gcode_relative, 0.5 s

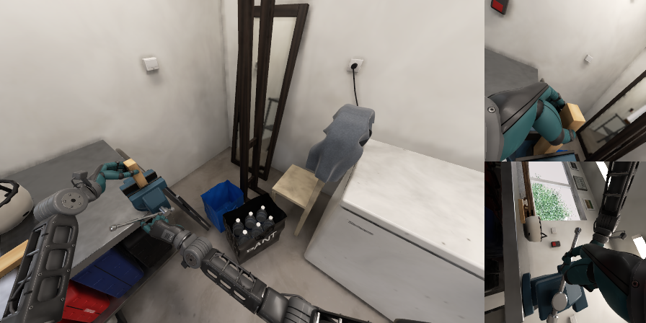R 691 37 966, 95 -4 -31, 24 74 63, 0, tips 33 78 95, 33 105 123, 5 40 64, -10 37 59. L 826 51 1138, 26 -87 -43, -96 -28 0, 34, tips 15 -21 124, 21 -70 125, 4 -71 125, -12 -72 121. Base. Camera 229 -47 1560, 62 -42 -66, -56 -83 0

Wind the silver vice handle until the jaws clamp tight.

T1 G91 G1 X25.1 Y-74.1 Z77.2
T1 M100 (index) -1.9 6.3 -2.6
T2 G91 G1 X0.6 Y0.7 Z0.1 A0.0 B0.0 C0.0 S19.8
